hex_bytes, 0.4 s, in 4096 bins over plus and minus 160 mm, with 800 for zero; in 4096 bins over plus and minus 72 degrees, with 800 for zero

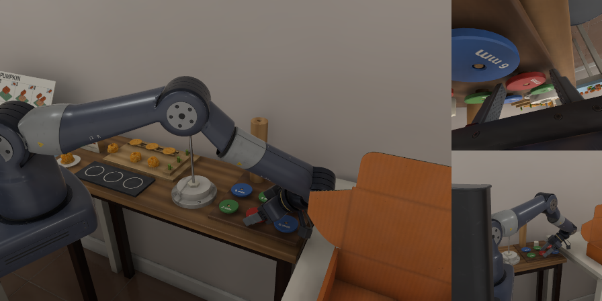R 73 616 755, -54 70 46, -65 0 -76, 70. Camera 648, -1 49 87, 100 2 0

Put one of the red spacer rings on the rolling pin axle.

7FD7F68018078027F8BE0
